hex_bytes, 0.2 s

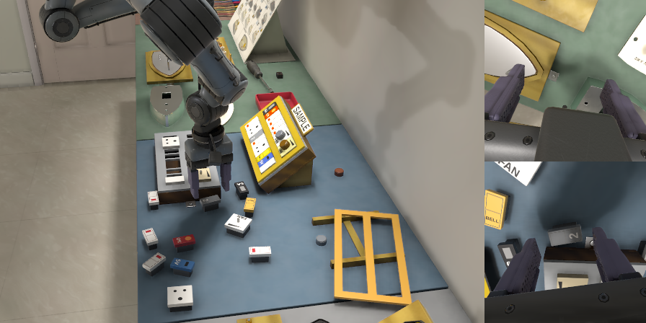R -72 726 1027, 0 100 0, -92 0 -38, 63. L -174 638 1701, 6 99 16, 35 12 -93, 94. Base. Camera 789, 0 54 84, 100 0 0

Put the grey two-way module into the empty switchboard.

8117FD81A800800800553800800800800800800013800800800
